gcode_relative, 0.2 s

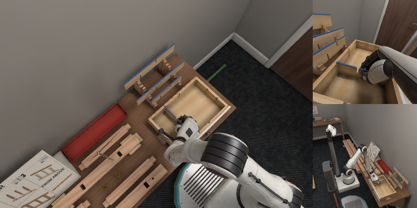R 525 -44 68, 41 -15 -90, -9 -99 13, 0, tips 22 56 176, 34 77 178, 9 77 178, -14 61 80, -31 60 72. Base. Camera 403 268 1257, 23 -23 -94, -69 -73 1

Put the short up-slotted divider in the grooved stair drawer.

M100 (thumb) -5.6 -32.7 13.2
M100 (index) 3.1 13.8 5.3
M100 (middle) 1.2 14.7 6.6
